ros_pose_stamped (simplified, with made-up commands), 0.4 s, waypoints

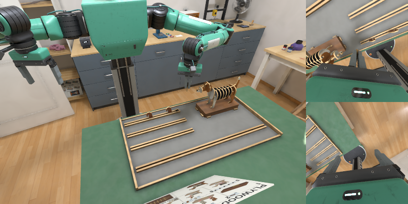R 427 -348 391, -1 0 -100, -39 -92 0, 110. L 451 273 231, 0 0 -100, -57 -82 0, 5. Base. Camera 1040 -106 687, -74 23 -64, 32 95 -3
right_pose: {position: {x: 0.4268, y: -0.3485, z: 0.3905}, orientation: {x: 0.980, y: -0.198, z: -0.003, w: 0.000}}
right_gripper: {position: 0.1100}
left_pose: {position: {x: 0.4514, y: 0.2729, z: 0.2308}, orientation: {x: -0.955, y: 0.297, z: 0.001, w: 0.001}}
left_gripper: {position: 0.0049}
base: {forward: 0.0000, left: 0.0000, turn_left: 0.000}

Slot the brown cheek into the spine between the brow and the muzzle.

right_pose: {position: {x: 0.4266, y: -0.3481, z: 0.3907}, orientation: {x: 0.980, y: -0.198, z: -0.003, w: 0.000}}
left_pose: {position: {x: 0.4733, y: 0.3586, z: 0.2775}, orientation: {x: -0.998, y: 0.056, z: 0.003, w: 0.002}}
left_gripper: {position: 0.0003}
